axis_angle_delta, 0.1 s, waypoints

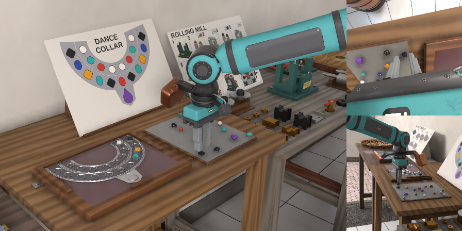R 661 140 864, 0 0 -100, 27 96 0, 26. Camera 255 1126 1450, 40 -81 -43, -89 -45 1

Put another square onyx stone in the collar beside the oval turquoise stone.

position: 0.0 0.1 -1.7; gripper: 2.7
